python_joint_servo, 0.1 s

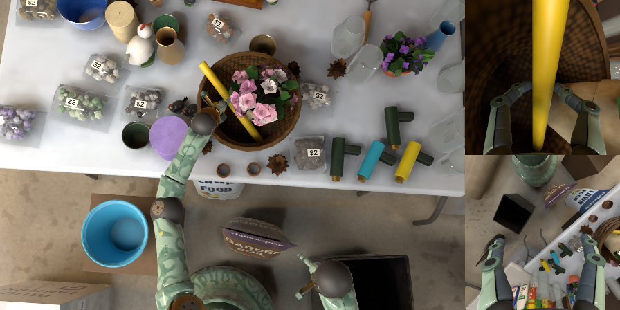R joints 149 4 -103 71 140 -100 -25, 353 57 384, 0 0 -100, 0 100 0, 83, tips 0 -50 96, 0 49 97. L joints 58 60 -31 49 -117 46 -35, 531 553 95, 70 24 -67, 71 -31 63, 21, tips 0 17 94, 0 -15 96. Torso joints 265. Camera 259 225 1389, 13 14 -98, 75 -66 0
right.servo_j([2.597, 0.064, -1.800, 1.233, 2.450, -1.738, -0.433])
right.gripper.move(0.083)
right.move_thumb(0.000, -0.050, 0.096)
right.move_index(0.000, 0.049, 0.097)
left.servo_j([1.010, 1.042, -0.543, 0.856, -2.034, 0.795, -0.619])
left.gripper.move(0.021)
left.move_thumb(0.000, 0.017, 0.094)
left.move_index(0.000, -0.015, 0.096)
torso.move(0.265)

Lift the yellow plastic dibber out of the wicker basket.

left.gripper.move(0.037)
left.move_thumb(0.000, 0.025, 0.096)
left.move_index(0.000, -0.025, 0.096)
